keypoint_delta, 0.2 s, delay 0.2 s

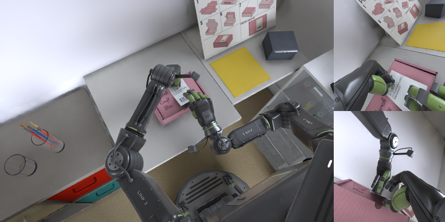R 65 805 388, -42 46 78, -14 -88 44, 25, tips 15 24 124, 23 64 125, 6 64 125, -10 40 65, -22 39 57. L 25 822 457, 14 98 -12, -10 -10 -99, 0, tips 14 -39 124, 21 -47 124, 4 -46 123, -12 -47 120, -28 -53 109. Base. Camera 903, -2 92 38, 100 2 0

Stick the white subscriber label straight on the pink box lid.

R500500499500496501501504497t502503500i500499500m500500500r500500501l500500502 L499507499503499498503499498t502488496i500503498m500498502r499496502l500500500 B500500500
